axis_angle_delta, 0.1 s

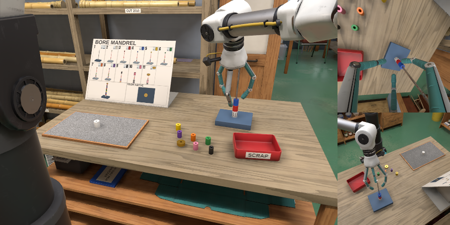R 603 -366 878, 32 -12 -94, 88 -32 34, 52, tips 0 -32 199, 28 16 199, -29 16 199. Camera -212 -249 1210, 89 12 -43, 13 -99 -2

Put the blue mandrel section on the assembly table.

position: 0.7 -0.3 -0.2; gripper: 5.0; thumb: 0.0 0.3 0.0; index: -0.2 -0.1 0.0; middle: 0.2 -0.1 0.0
